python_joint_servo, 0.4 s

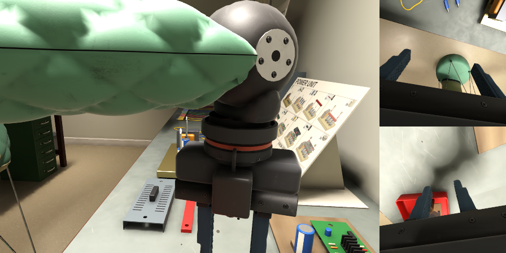R joints 106 54 -105 81 -80 90 -52, 877 -479 906, -1 0 -100, 98 -21 -1, 40. L joints 132 56 -111 110 116 -96 51, 672 308 1091, 0 1 -100, 0 -100 -1, 110. Torso joints 474. Camera 841 -710 1107, -4 97 -24, 100 4 1
right.servo_j([1.859, 0.950, -1.826, 1.417, -1.404, 1.575, -0.909])
right.gripper.move(0.040)
left.servo_j([2.307, 0.976, -1.942, 1.921, 2.017, -1.680, 0.892])
left.gripper.move(0.110)
torso.move(0.474)

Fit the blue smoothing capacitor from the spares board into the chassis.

right.servo_j([1.811, 0.783, -1.792, 1.244, -1.392, 1.567, -1.015])
left.servo_j([2.309, 0.977, -1.941, 1.923, 2.017, -1.681, 0.893])
